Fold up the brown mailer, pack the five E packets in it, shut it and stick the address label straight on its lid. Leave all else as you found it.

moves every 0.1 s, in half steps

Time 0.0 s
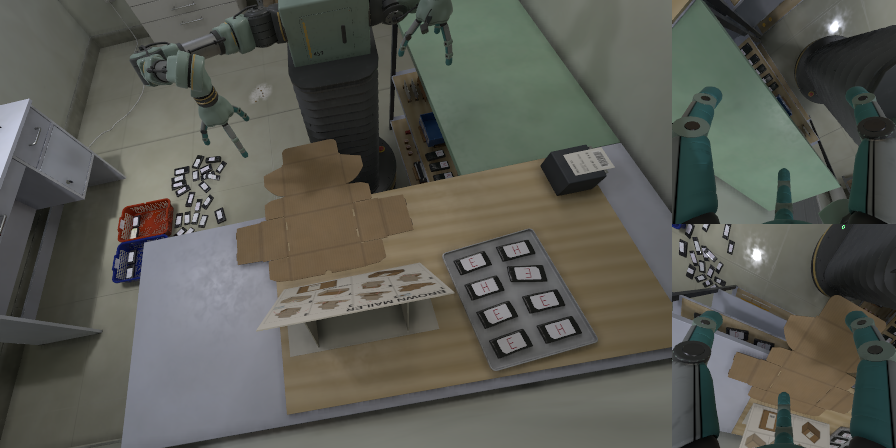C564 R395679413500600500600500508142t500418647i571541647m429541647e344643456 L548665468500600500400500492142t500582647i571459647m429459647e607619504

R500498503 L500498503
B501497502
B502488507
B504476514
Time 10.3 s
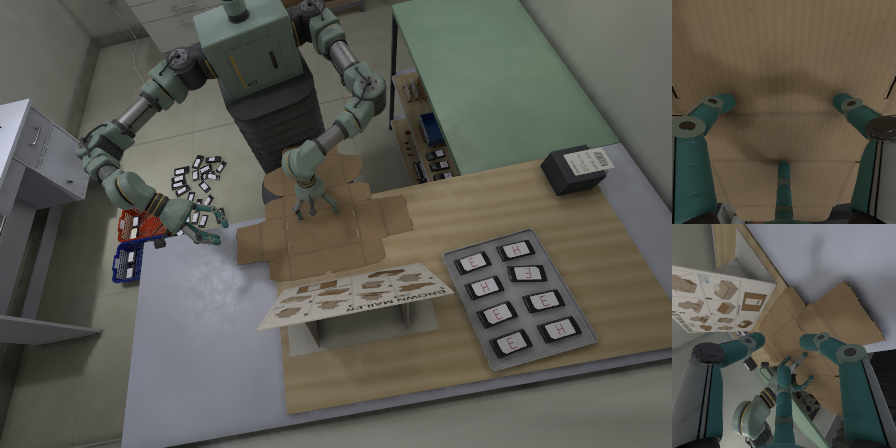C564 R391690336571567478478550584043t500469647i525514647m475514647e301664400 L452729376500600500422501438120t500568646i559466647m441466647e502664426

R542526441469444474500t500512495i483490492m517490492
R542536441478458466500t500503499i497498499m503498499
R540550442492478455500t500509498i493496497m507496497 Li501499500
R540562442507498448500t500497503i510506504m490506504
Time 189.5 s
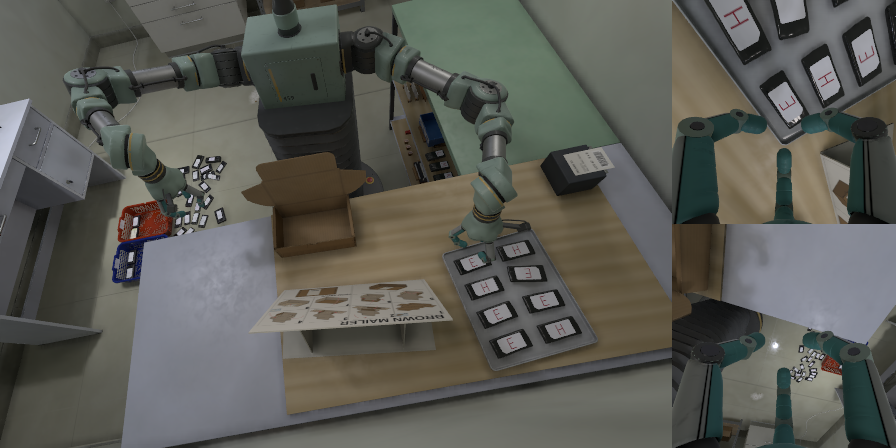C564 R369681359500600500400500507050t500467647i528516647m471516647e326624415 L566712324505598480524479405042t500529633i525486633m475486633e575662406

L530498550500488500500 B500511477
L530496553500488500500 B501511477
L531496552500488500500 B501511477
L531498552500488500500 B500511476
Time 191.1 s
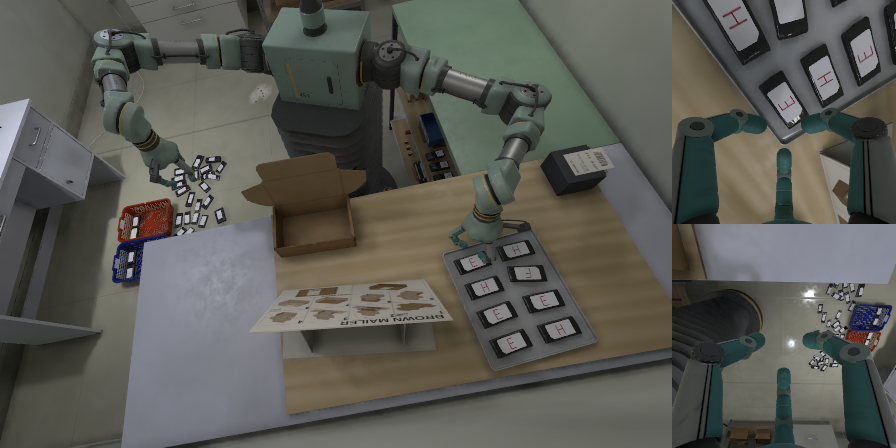C564 R360681383500600500407500536050t500467647i528516647m471516647e334624449 L566712324505598479524479405042t500529633i525486633m475486633e597660398

L533498553500488500500 B500512476
L531498555500488500500 B500511477
L530496553500488500500 B501511477
L527496550500488500500 B501511478
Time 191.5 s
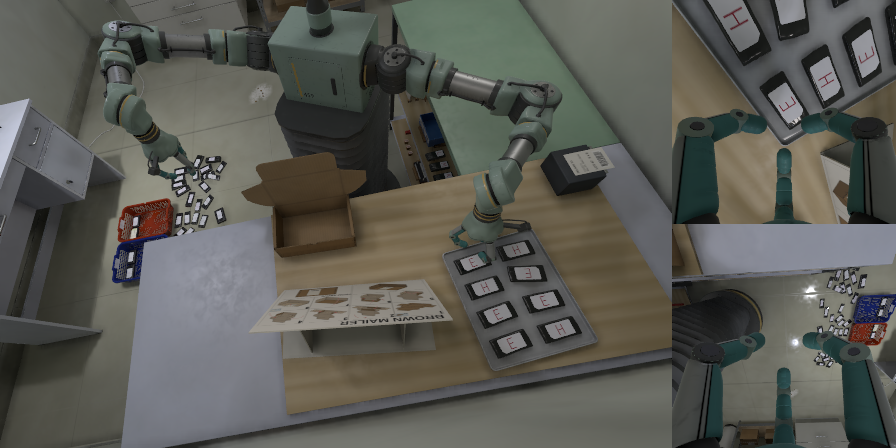C564 R359681390500600500409500542050t500467647i528516647m471516647e338624457 L567713325505598479524479405042t500529633i525486633m475486633e601658396

L528496547500488500500 B500511479
L528498547503490500500 B500510480
L529498549503490500500 B500510480
L526496546500490500500 B500509481
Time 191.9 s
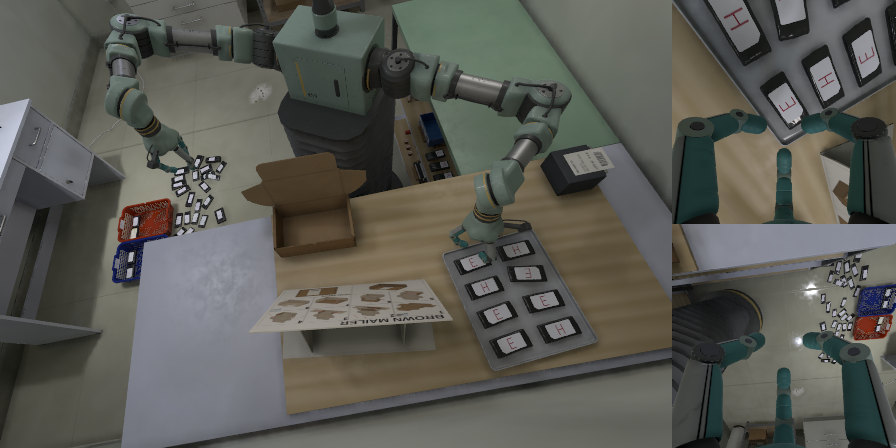C564 R358681395500600500412500548050t500467647i528516647m471516647e341624464 L567713325505598480524479405042t500529633i525486633m475486633e605656394

L525496541500490500500 B500509482
L521496539500490500500 B501508483
L520498538500492500500 B501508483
L520498535500492500500 B500507484
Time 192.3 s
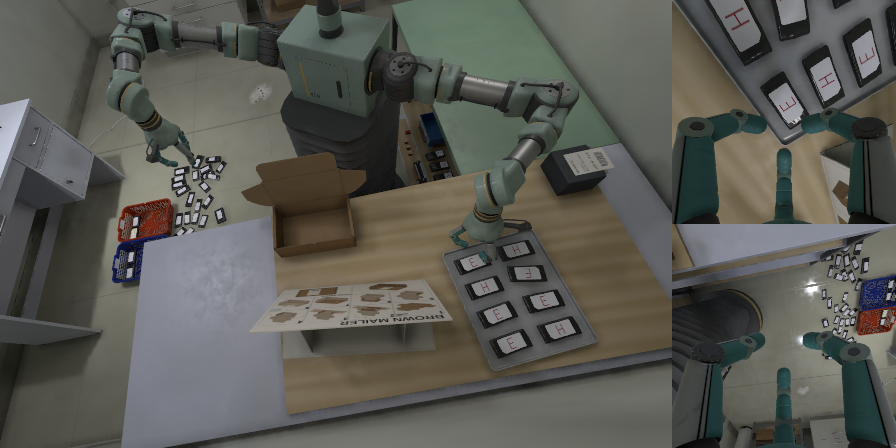C564 R357681400500600500415500552050t500467647i528516647m471516647e344624469 L567713324505598480525479405042t500529633i525486633m475486633e607654392

L519498533500492500500 B500507486
L519496533 B500506487
L517496530500494500500 B500506488
L516496526500494500500e510500522 B500505489
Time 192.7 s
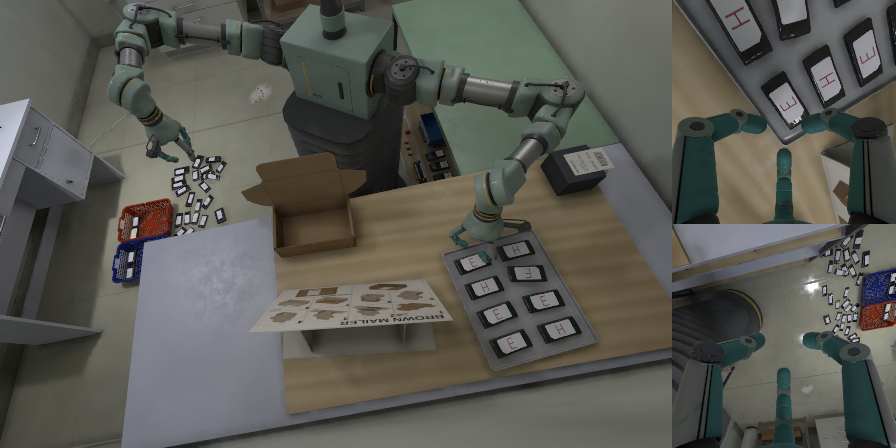C564 R357681403500600500417500556050t500467647i528516647m471516647e347624473 L567713325505598480524479405042t500529633i525486633m475486633e609653391

L513496523e507506515 B500505491
L511496520500496500500e506506513 B500504492
L509496518500496500500e504500512 B500504493
L508498517 B500503494
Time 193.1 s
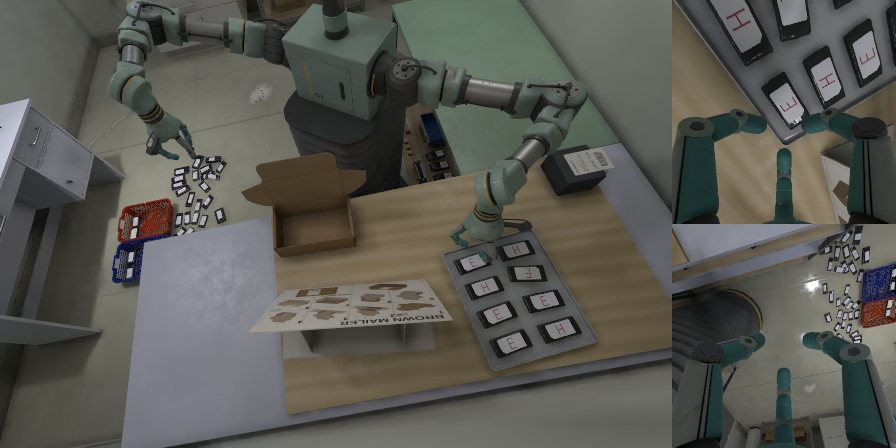C564 R357681405500600500418500558050t500467647i528516647m471516647e349624476 L567713325505598480525479405042t500529633i525486633m475486633e610653390

L506498513 B500502496
L503496510500498500500 B501501497
L501496507
hold
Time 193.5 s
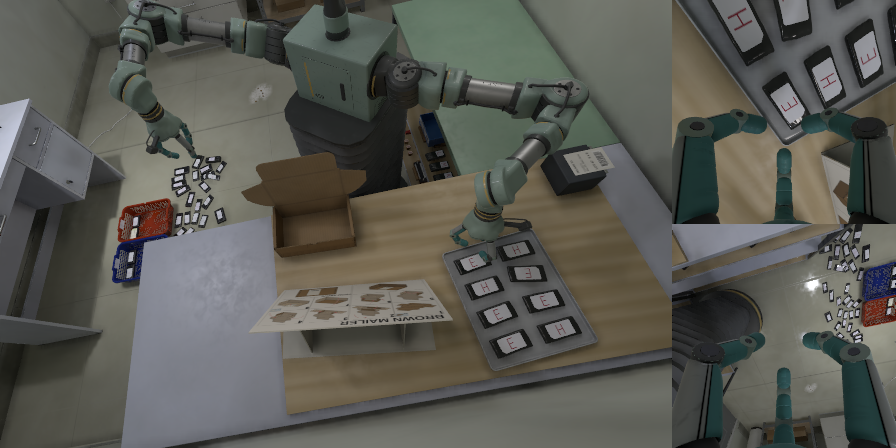C564 R357681406500600500419500558050t500467647i528516647m471516647e350624477 L567713325505598480525479405042t500529633i525486633m475486633e610653390

hold
hold
L500522500
L500550497500498500500
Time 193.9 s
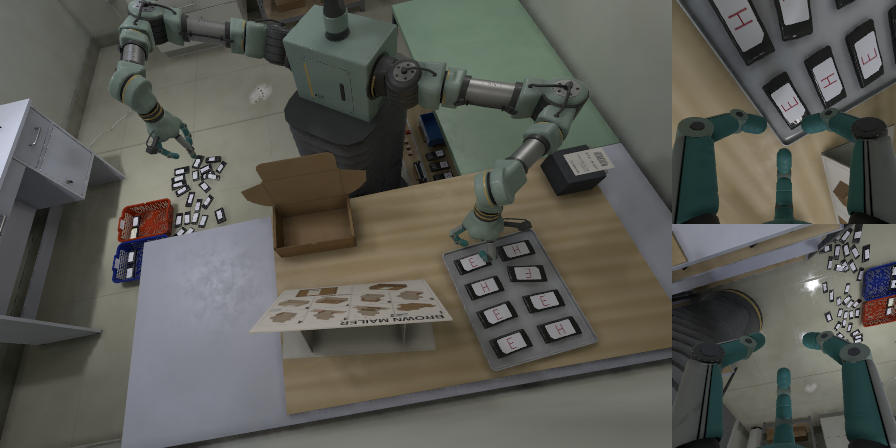C564 R357681406500600500419500558050t500467647i528516647m471516647e350624477 L567713325505598480525479405042t500529633i525486633m475486633e610653390

L499580496500496500500
L501592494
L500582497498496501500
L500558500
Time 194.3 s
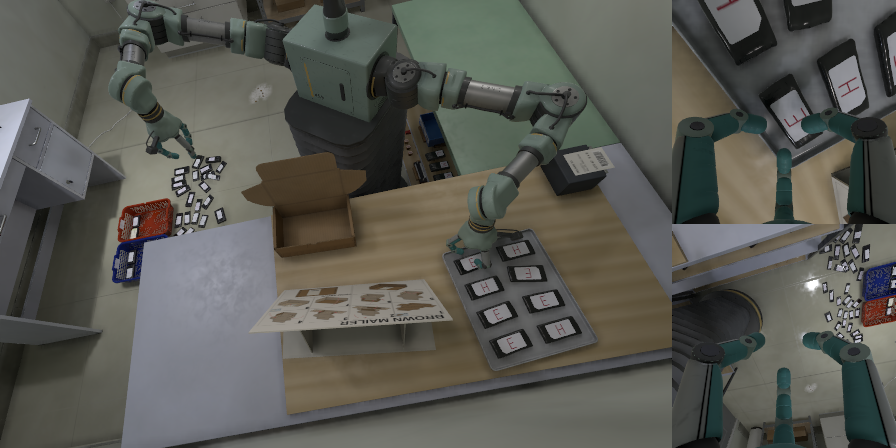C564 R357681406500600500419500558050t500467647i528516647m471516647e350624477 L567727324506598481527480406042t500529633i525486633m475486633e609654387

L500530503
hold
L500506503
hold
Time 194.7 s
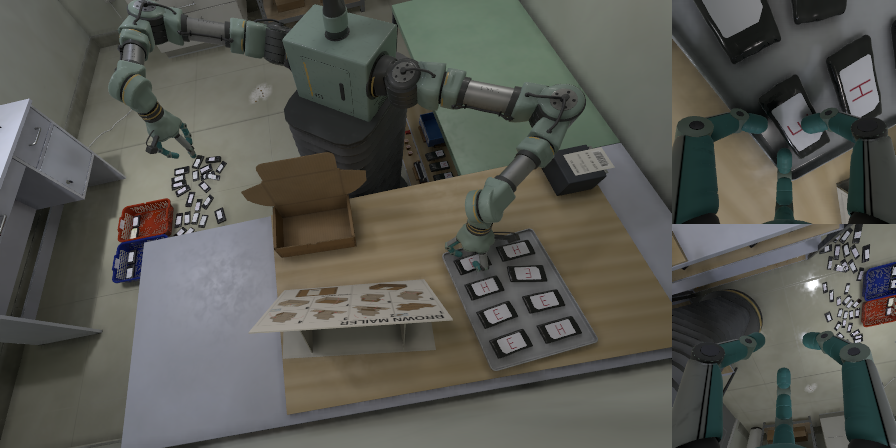C564 R357681407500600500419500558050t500467647i528516647m471516647e350624477 L567731324506598480528479406042t500529633i525487632m475486633e609655386

Lm500499500
Li500498501
L501506502t500494500i496501501m504502500
hold
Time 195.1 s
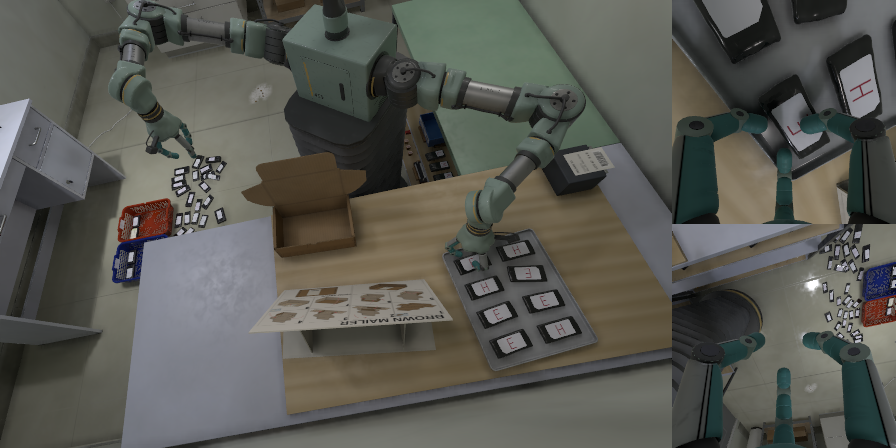C564 R357681406500600500419500558050t500467647i528516647m471516647e350624477 L567731324506598481528480406038t500526633i525487632m476487632e609655386

L502506499m504502500
Lt500497500i496501500m505502500
Lt500498500i495501500
L502506496t500497500m504502500
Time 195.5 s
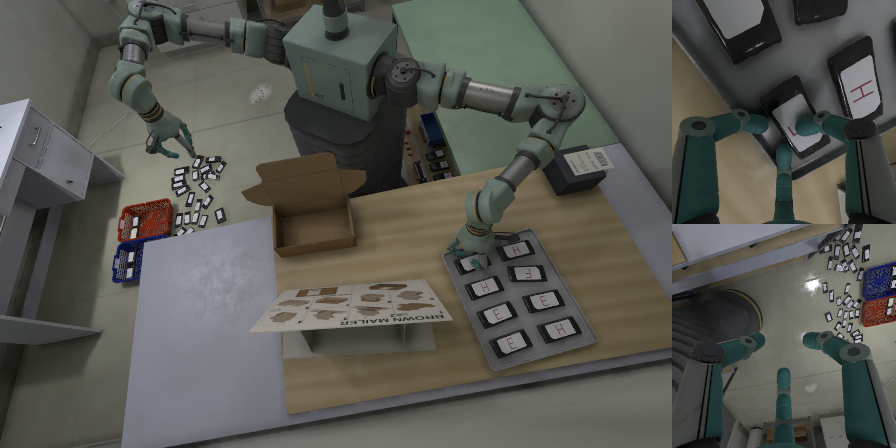C564 R357681407500600500419500558050t500467647i528516647m471516647e350624476 L567731324507598481528480406031t500522633i524487632m481489633e609655386

Lt500497500m504502500
L502506496t500497500m504502500
L502502499t500497500i496501501m504502500
Lt500497500i496501501m504503500
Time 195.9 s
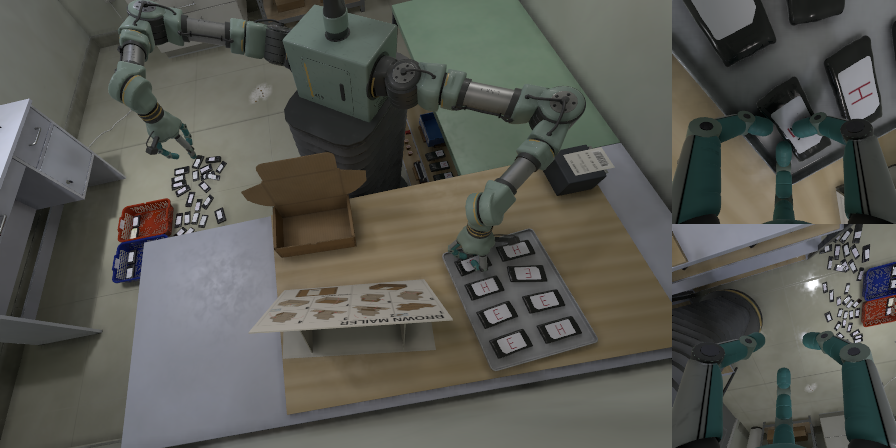C564 R357681406500600500419500558050t500467647i528516647m471516647e350624477 L567732323506598480528480406022t500519633i519490632m486491632e609655386

L501498502t500497500i496501501m504503500
L502498499t500496500i495502500m504503500
L502490499t500496500i495503500m504503500
L501478502t500496500i495503500m504503500
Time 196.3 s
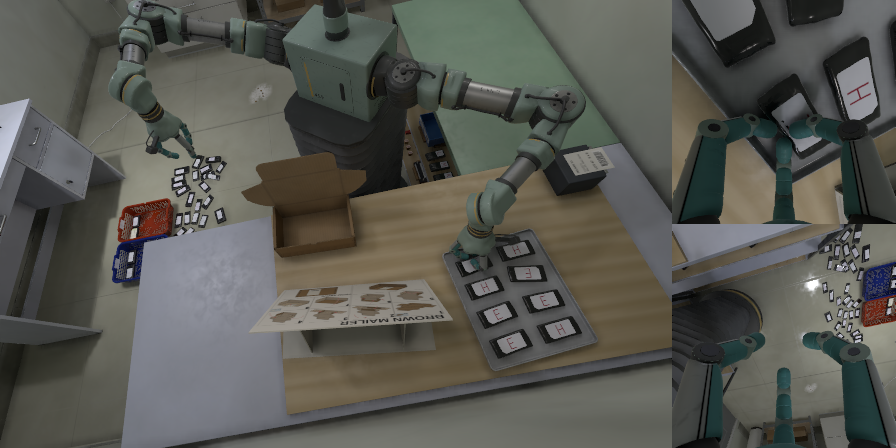C564 R357681406500600500419500558050t500467647i528516647m471516647e350624477 L567731323505598480528479406013t500515633i514492633m489494633e609655386

L493456508502506499500t500496500i495503500m505503500
L478430518504514499500t500495499i495503499m505503499
L448404531513532500500t500495499i495503499m505503499
L411386549523558500500t500495500i494503499m506503499
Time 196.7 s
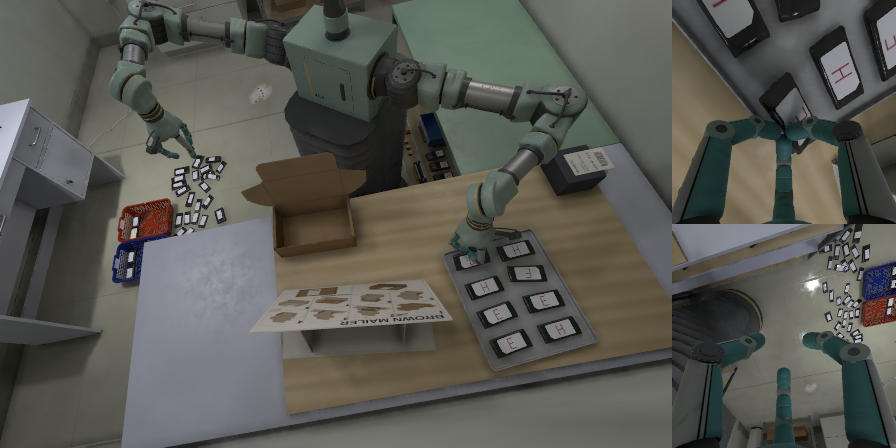C564 R357681406500600500419500558050t500467647i528516647m471516647e350624477 L563720326504599483517483403005t500511633i510494634m493496634e609653387

L376382563528582500500t500495499i495503499m506503499
L354392571526598500500t500494499i494503499m506504498
L340414572518606503500i494503499
L332440568508612504500t500498498i498501498m503503497
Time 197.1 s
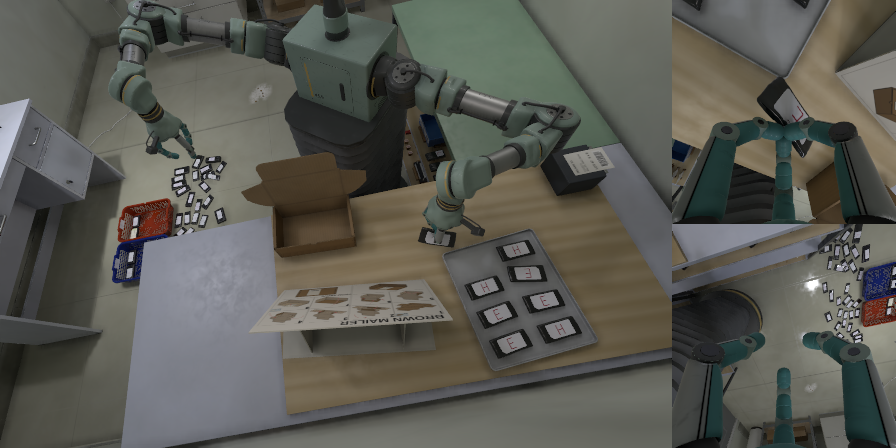C564 R357681406500600500419500558050t500467647i528516647m471516647e350624477 L538703337498600496464495407000t500508635i507496635m495497635e602655375

Re500500497 L328460567501616507500t500495496i495504495m506504495e402522381
L325472564495618509500t500493495i492505493m509506493
L324476559492614509500t500491494i490506492m511507491
L319482553492604509500
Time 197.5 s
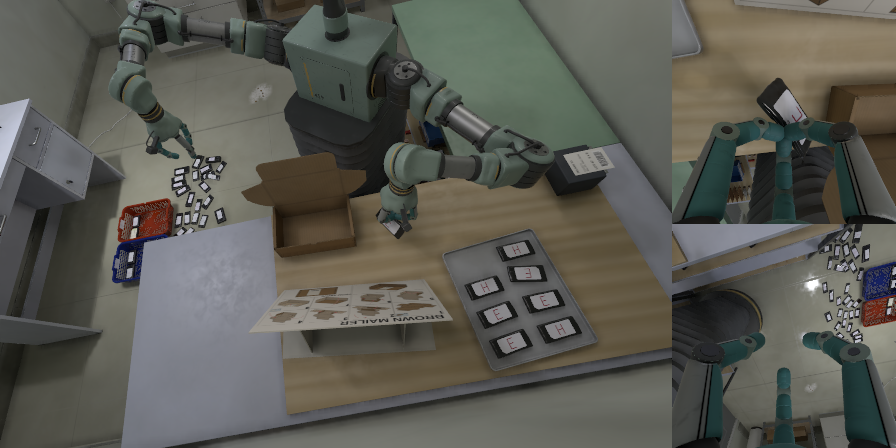C564 R357681406500600500419500558050t500467647i528516647m471516647e350624477 L509698347491600497414491450000t500508634i507496633m496497634e585658355

L313488545493588508500m510506492
L306494533496568508500
L297500522498546507500
L291506511498526504500
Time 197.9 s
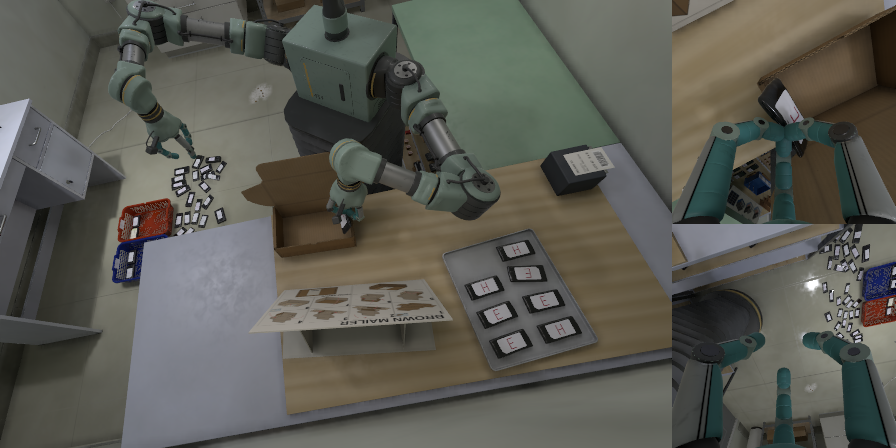C564 R357681406500600500419500558050t500467647i528516647m471516647e350624477 L476698352487599499402487486000t500508634i507496633m496497634e554659338

L297516506
L312530502498504501500
L349554501
L393580498
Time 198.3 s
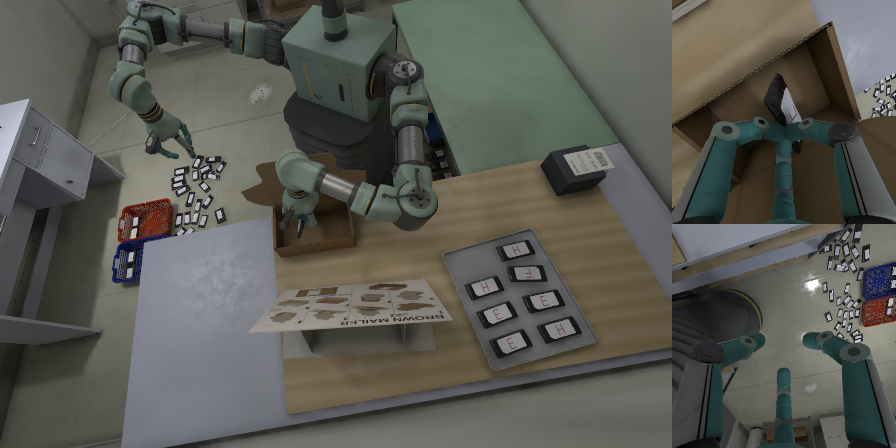C564 R357681406500600500419500558050t500467647i528516647m471516647e350624477 L446704352487599499401487490000t500508634i507496633m496497634e521661334

L439604498i490505493
L478616498
L510610500e516584510
L535588502
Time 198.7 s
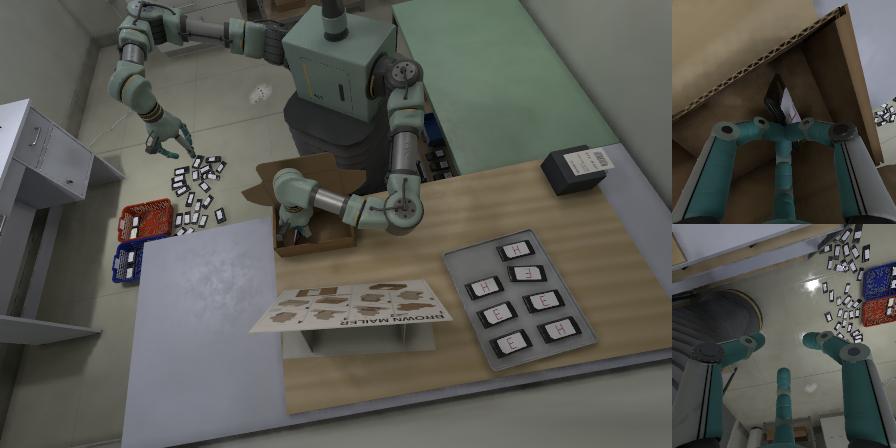C564 R357681406500600500419500558050t500467647i528516647m471516647e350624477 L441722352487599499401487489000t500508634i507496634m496497634e516672335

L547562504
L543542506
L532528505
hold
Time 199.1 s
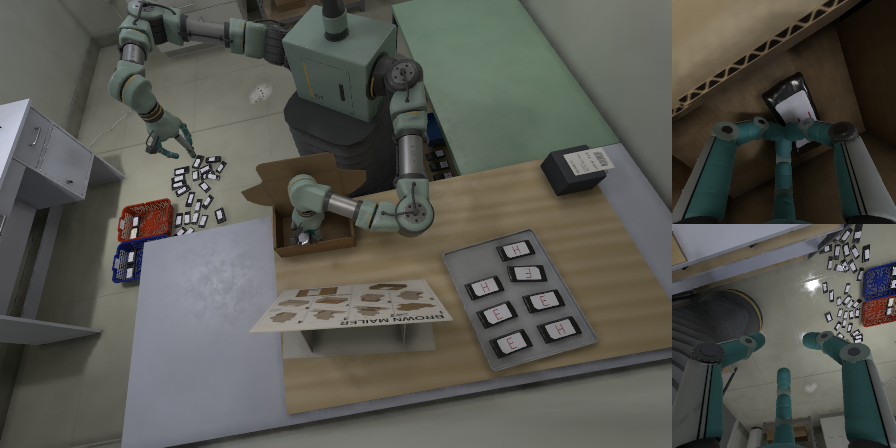C564 R357681407500600500419500558050t500467647i528516647m471516647e350624477 L448730353486599498402486489000t500508634i507496634m496497634e523679336

hold
L504500502
hold
hold
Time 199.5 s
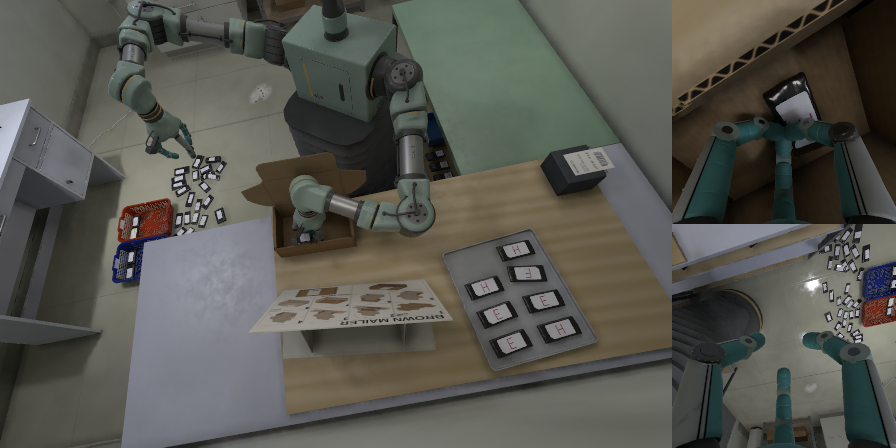C564 R357681406500600500419500558050t500467647i528516647m471516647e350624477 L448731353487599498402486489000t500508634i507496634m496497634e524680336

hold
hold
L503498500
L504498499
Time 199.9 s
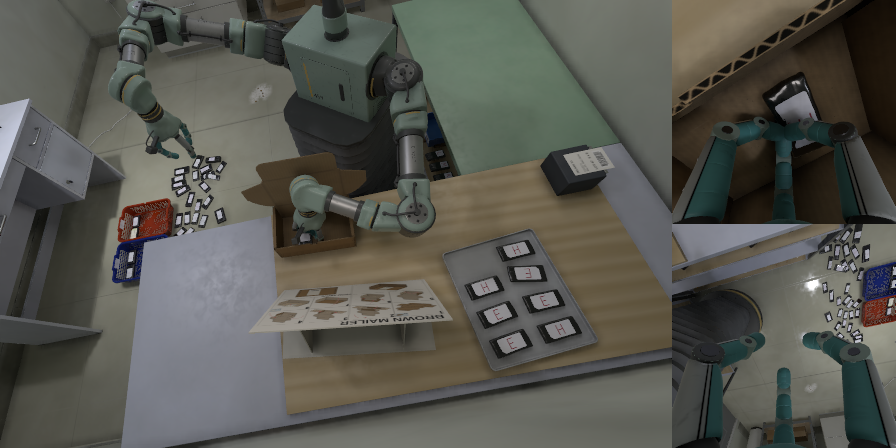C564 R357681406500600500419500558050t500467647i528516647m471516647e350624477 L448731353487599498402486489000t500508634i507496634m496497634e524680336

hold
hold
hold
hold
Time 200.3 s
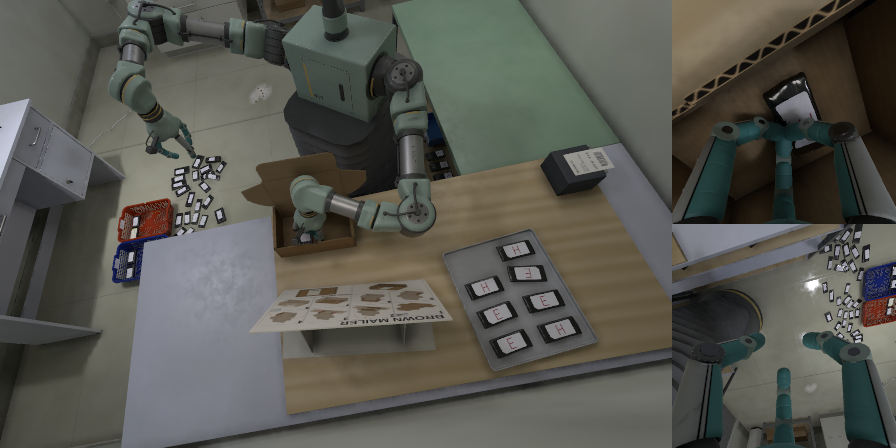C564 R357681406500600500419500558050t500467647i528516647m471516647e350624477 L449731352487599498402486489000t500508634i507496634m496497634e524680336

hold
hold
hold
hold
hold
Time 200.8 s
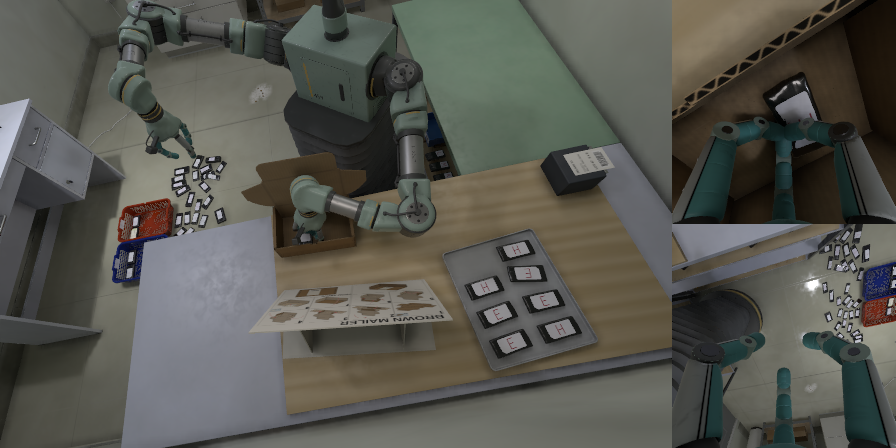C564 R357681406500600500419500558050t500467647i528516647m471516647e350624477 L449731352487599498402486489000t500508634i507496634m496497634e524680336

hold
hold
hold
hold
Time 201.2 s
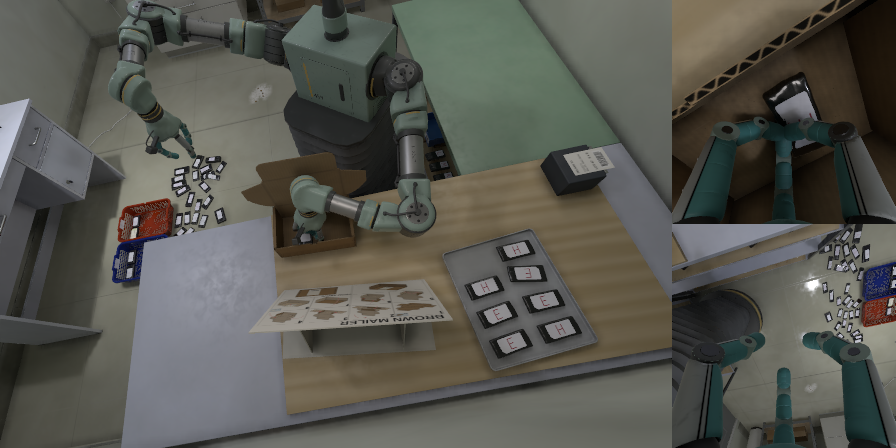C564 R357681406500600500419500558050t500467647i528516647m471516647e350624477 L449731352487599498402486489000t500508634i507496634m496497634e524680336

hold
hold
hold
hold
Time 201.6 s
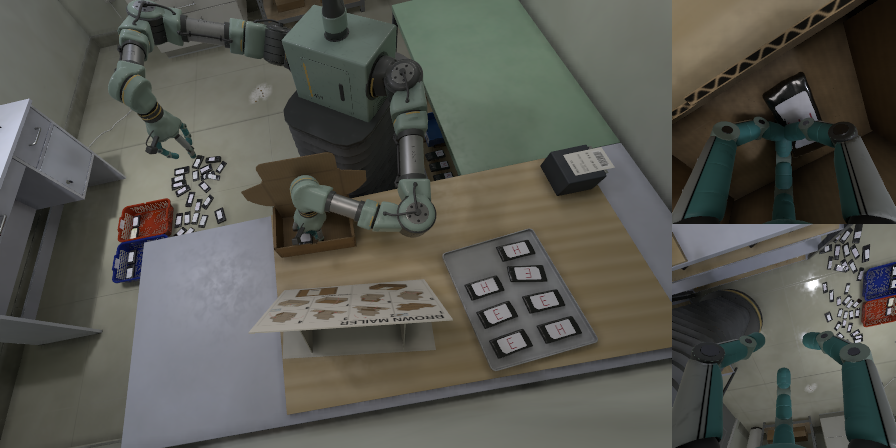C564 R357681406500600500419500558050t500467647i528516647m471516647e350624477 L449731352487599498402486489000t500508634i507496634m496497634e524680336

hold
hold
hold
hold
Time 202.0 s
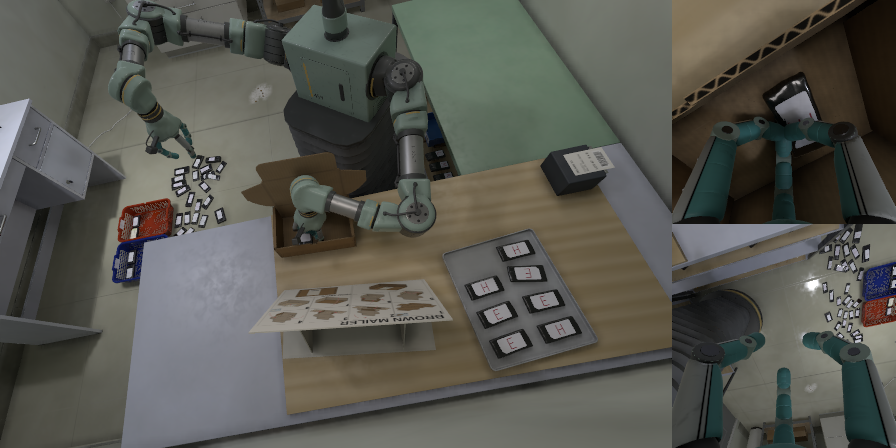C564 R357681406500600500419500558050t500467647i528516647m471516647e350624477 L449731352487599498402486489000t500508634i507496634m496497634e524680336

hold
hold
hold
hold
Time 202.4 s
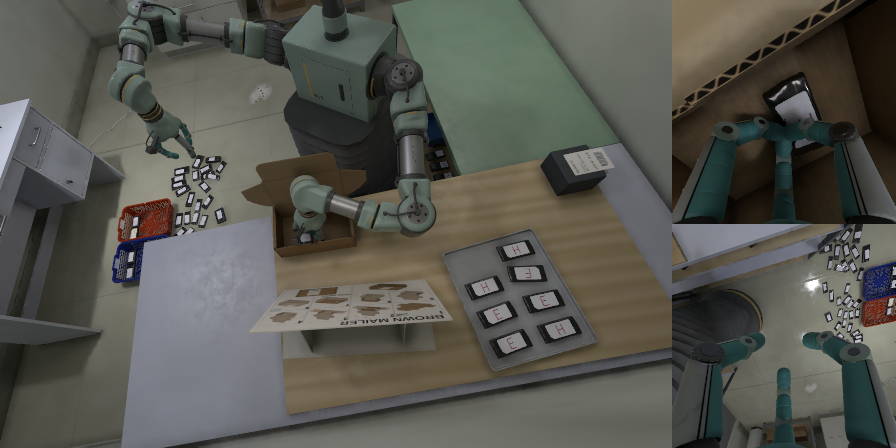C564 R357681406500600500419500558050t500467647i528516647m471516647e350624477 L449731352487599498402486489000t500508634i507496634m496497634e524680336

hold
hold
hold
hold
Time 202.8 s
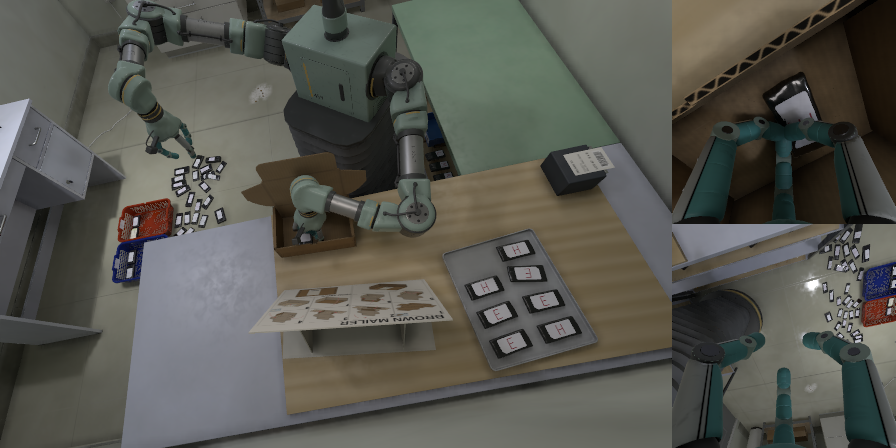C564 R357681406500600500419500558050t500467647i528516647m471516647e350624477 L449731352487599498402486489000t500508634i507496634m496497634e524680336

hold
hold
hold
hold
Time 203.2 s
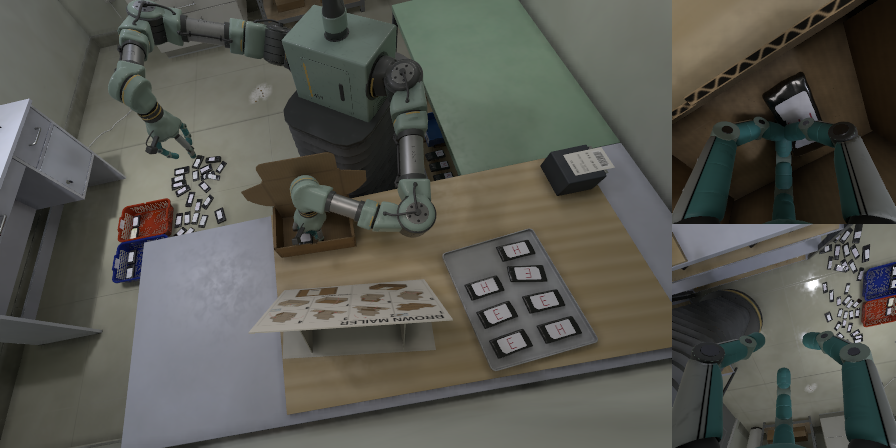C564 R357681406500600500419500558050t500467647i528516647m471516647e350624477 L449731352487599498402486489000t500508634i507496634m496497634e524680336

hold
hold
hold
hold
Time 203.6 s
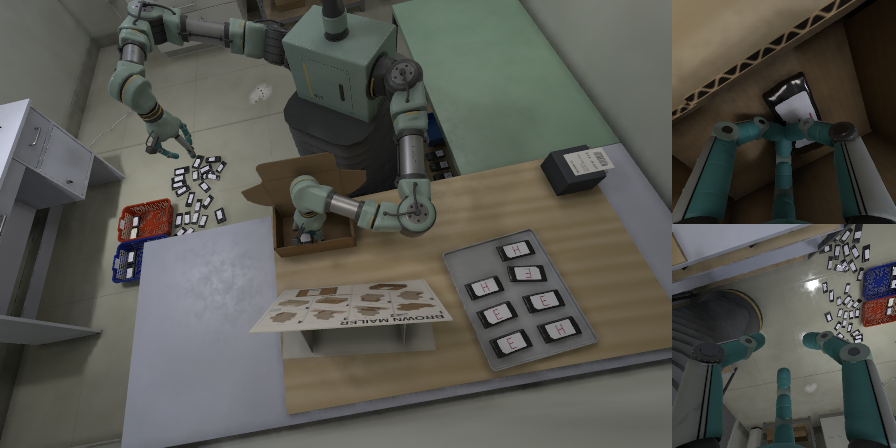C564 R357681406500600500419500558050t500467647i528516647m471516647e350624477 L449731352487599498402486489000t500508634i507496634m496497634e524680336

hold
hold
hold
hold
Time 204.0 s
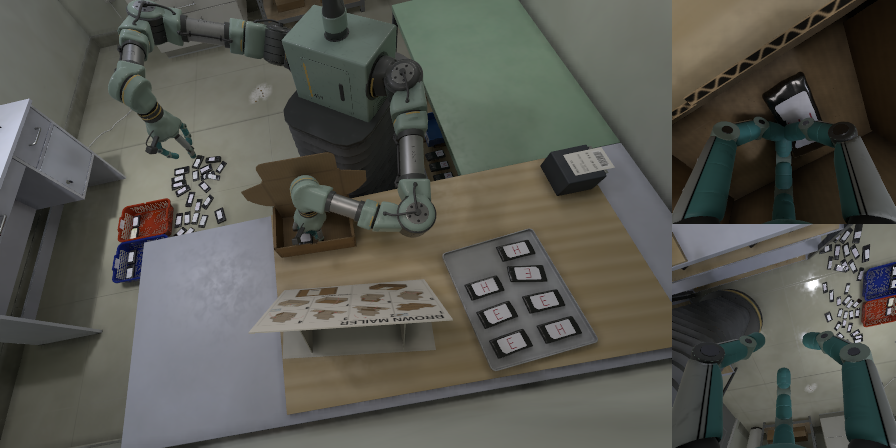C564 R357681406500600500419500558050t500467647i528516647m471516647e350624477 L449731352487599498402486489000t500508634i507496634m496497634e524680336

Lt500496496i494503495m506504494
Lt500508498i505496498m493497498
Lt500518499i516490499m481490499
Lt500520501i518489500m479488500
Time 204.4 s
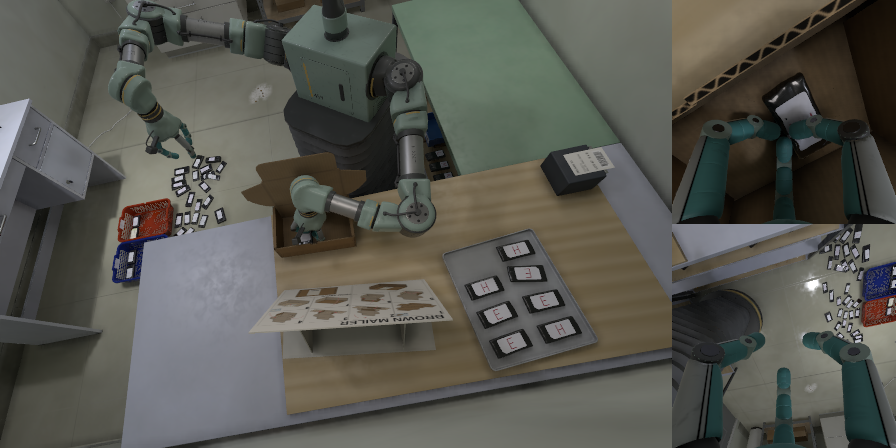C564 R357681406500600500419500558050t500467647i528516647m471516647e350624477 L449731352487599498402486489019t500519633i515491632m486492633e524680336

Lt500519501i515491500m481489499
Lt500508500i507496500m491495499
Lt500501499m497498500
hold
Lm501500500
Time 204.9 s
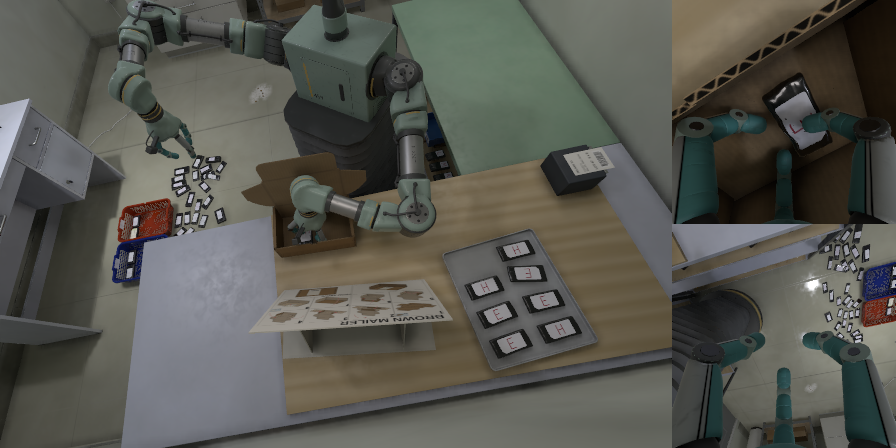C564 R357681406500600500419500558050t500467647i528516647m471516647e350624477 L449731352487599498402486489043t500529633i525485632m474485633e524680336

hold
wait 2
L504482499
L505460496
L511414494
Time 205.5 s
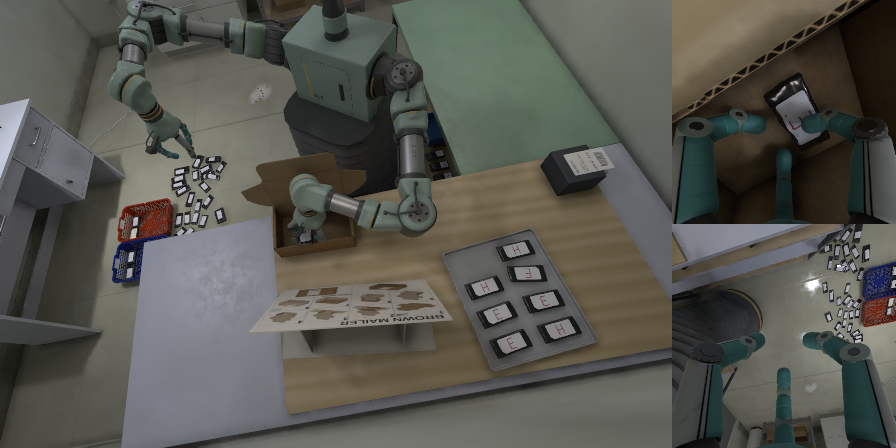C564 R357681406500600500419500558050t500467647i528516647m471516647e350624477 L449727352487599498402486489043t500529633i525485632m474485632e524678336

L519370495
L553356496
L597372499
L646408500
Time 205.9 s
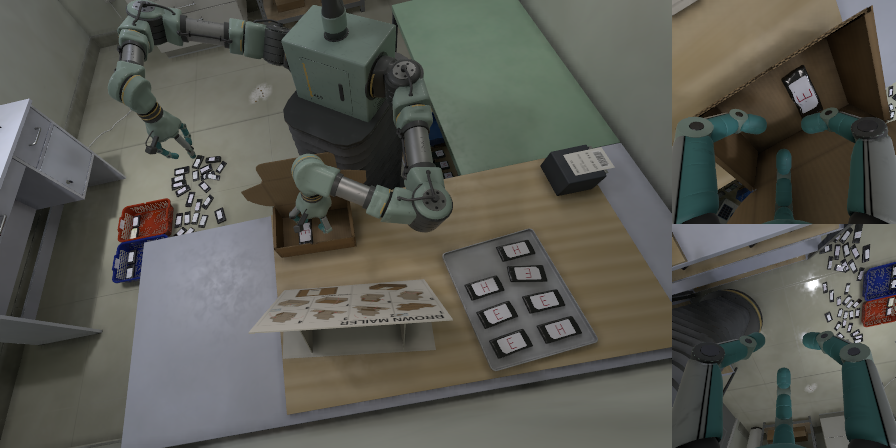C564 R357681406500600500419500558050t500467647i528516647m471516647e350624477 L458706351486599498402486489043t500529633i525485632m474485632e530665334

L683438501500498500500
L703462494502488499500
L711476484503476497500
L708488469505460493500
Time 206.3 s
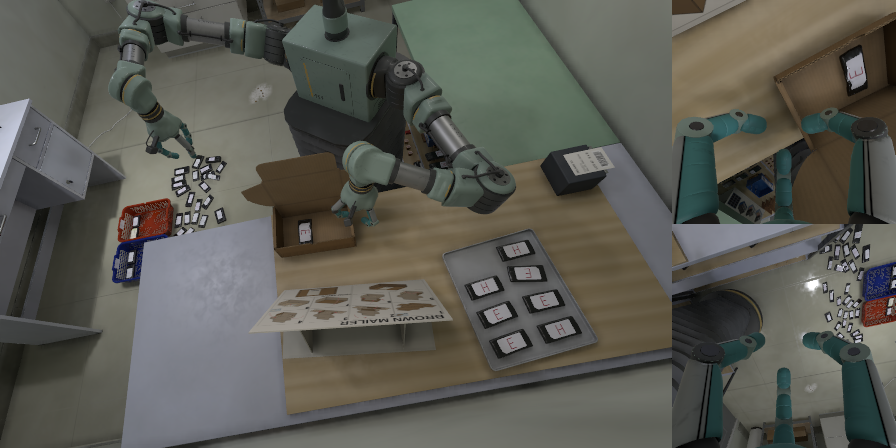C564 R357681406500600500419500558050t500467647i528516647m471516647e350624477 L491699349486599498403486481043t500529633i525485632m474485632e562659341

L705498455507446492500
L704504444507432489500
L703508437507424489500
L702512432506420488500
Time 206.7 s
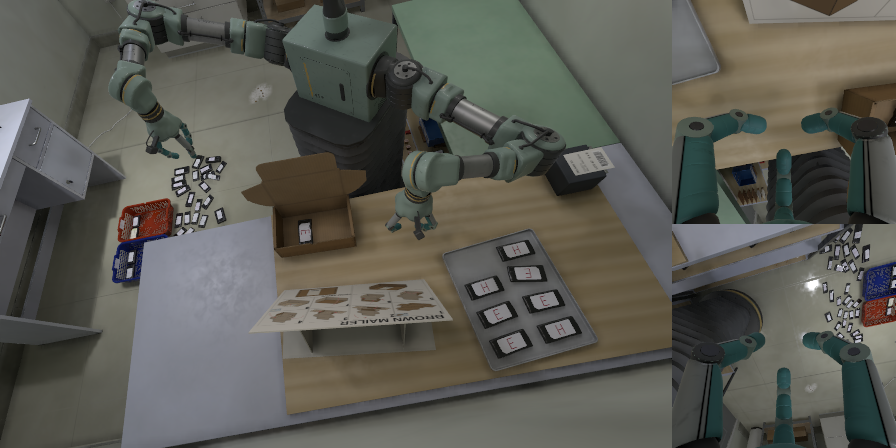C564 R357681406500600500419500558050t500467647i528516647m471516647e350624477 L525700339492600498417492445043t500529633i525485632m474485632e592657362

L702514432504420489500
L703520434501420492500
L703528437498422494500
L701536441490426498500e550486594
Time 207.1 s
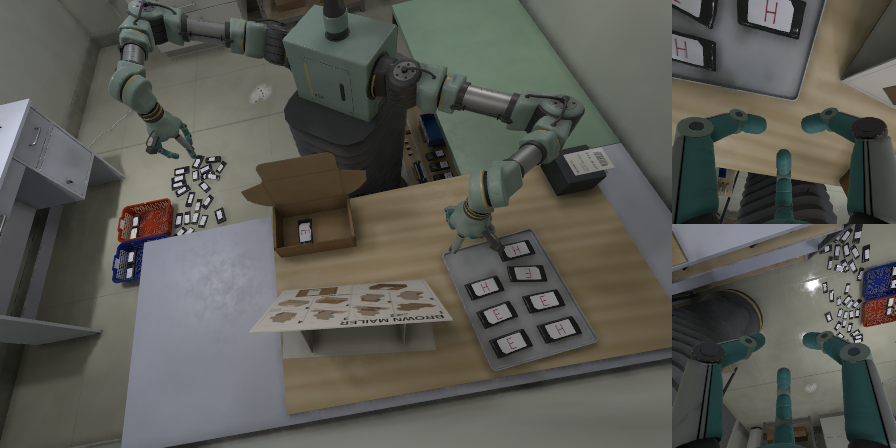C564 R357681406500600500419500558050t500467647i528516647m471516647e350624477 L559704328497600497449496414043t500529633i525485632m474485632e606654381

L701544444484428500500e540494585
L698550449478432502500e533506576
L689554454477434503500e525510562
L656546464480446503500e517518543
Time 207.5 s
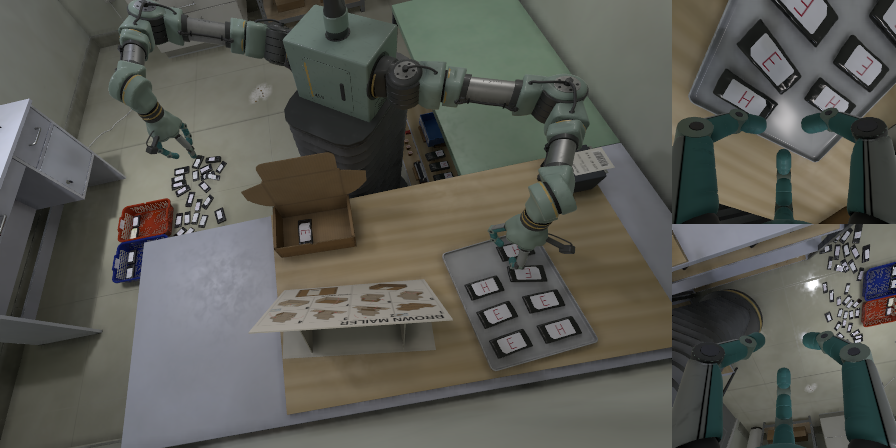C564 R357681406500600500419500558050t500467647i528516647m471516647e350624477 L591712319498599486486485402043t500529633i525485632m474485632e612654394

L617534473484460503500e509516524
L569520483488476502500e503508510
Le502506506
L509502498496496498500
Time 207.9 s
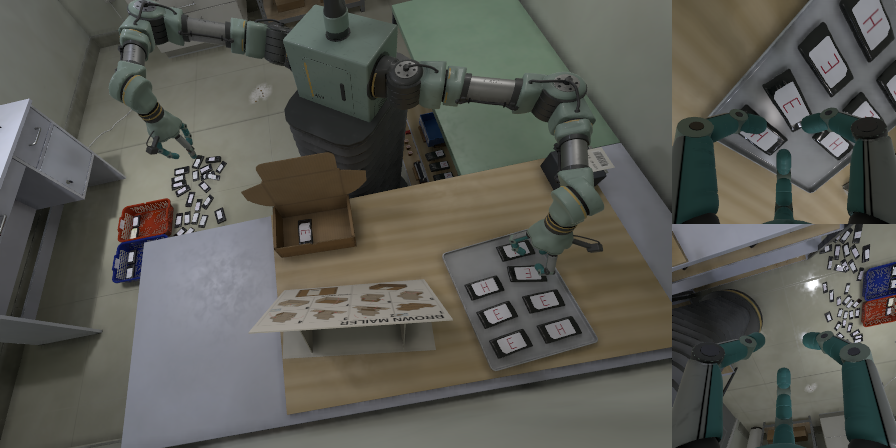C564 R357681406500600500419500558050t500467647i528516647m471516647e350624477 L603716316499598480500480402043t500529633i525485632m474485632e613656398

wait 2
L500496503
hold
L500502503
L500522497
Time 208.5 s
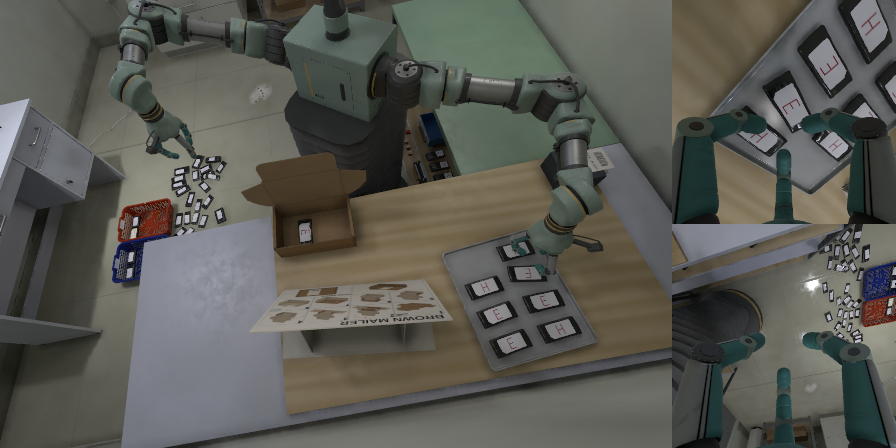C564 R357681406500600500419500558050t500467647i528516647m471516647e350624477 L603716316500598479500479402043t500529633i525485632m474485632e613656398

L501544494500502500500
L501566492
L502572493
L500560497
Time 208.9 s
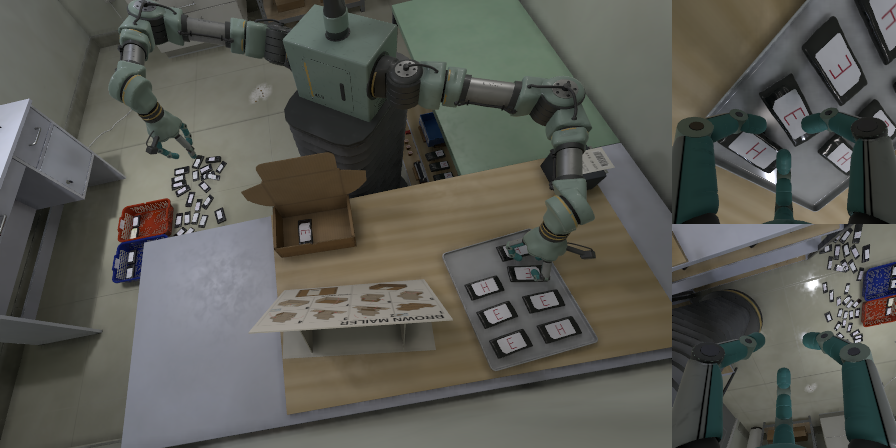C564 R357681406500600500419500558050t500467647i528516647m471516647e350624477 L604726314500598479499479402043t500529633i525485632m474485632e613658396

L500540500
L500520503
hold
Lm500500501
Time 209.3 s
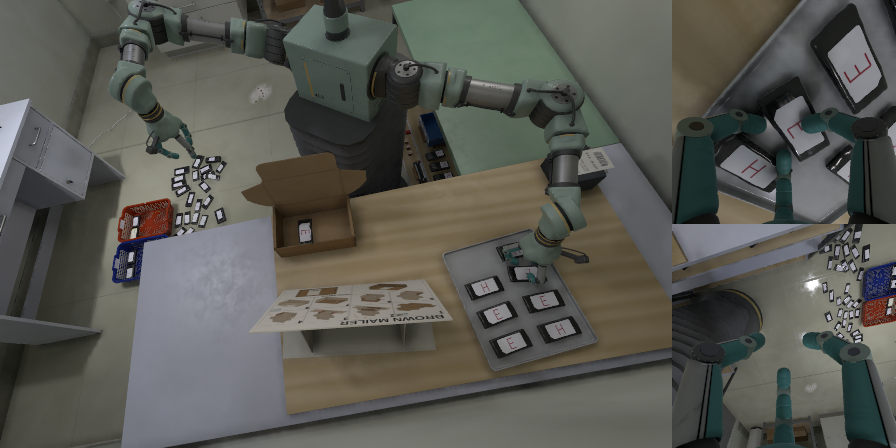C564 R357681406500600500419500558050t500467647i528516647m471516647e350624477 L604731314500598479499479402043t500529633i525485632m475485632e612658395

hold
hold
L498498501t500494500i496502500m504502500
L500498500
Li496502500m504502500
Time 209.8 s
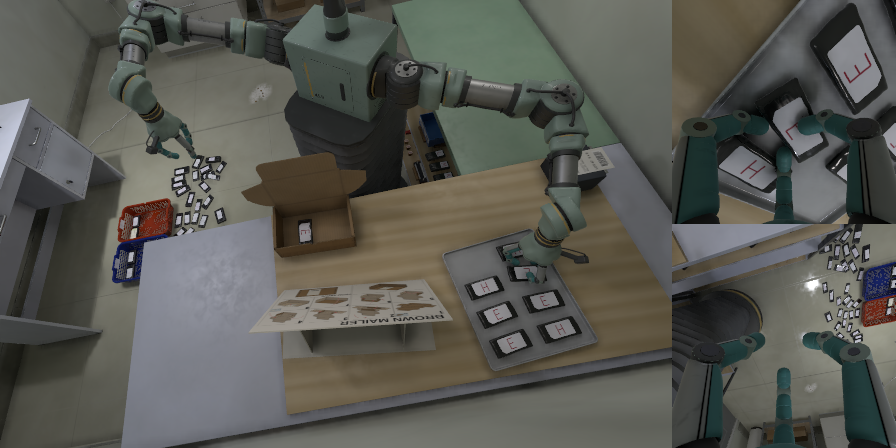C564 R357681406500600500419500558050t500467647i528516647m471516647e350624477 L604732314500598479499479402035t500524633i522487632m478487632e612659395

L500498500t500497500i496503500m504502500
Li496503500m504502500
L499498498t500497500i496503500m504502500
Lt500497500i496503500m504503500
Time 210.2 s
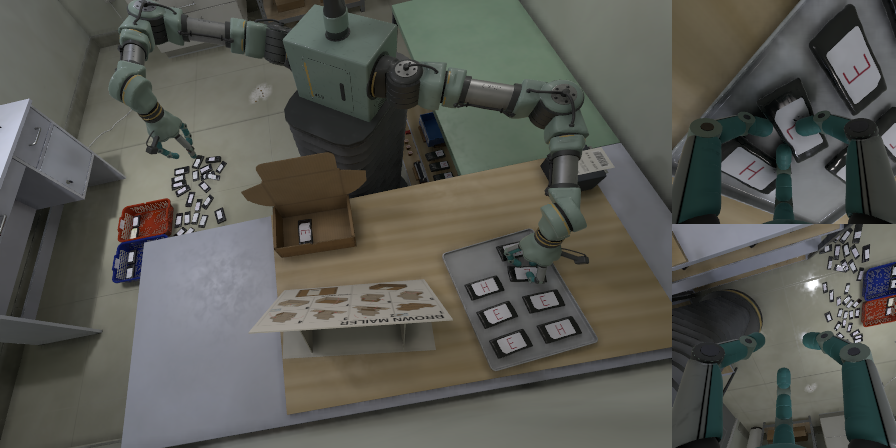C564 R357681406500600500419500558050t500467647i528516647m471516647e350624477 L604732313500598479499479402028t500522633i518489633m481489633e612659394

L499498498t500496500i496503500m504503500
Lt500496500i496503500m504503500
L500496497t500496500i496503500m505503500
Lt500496500i495503500m505503500
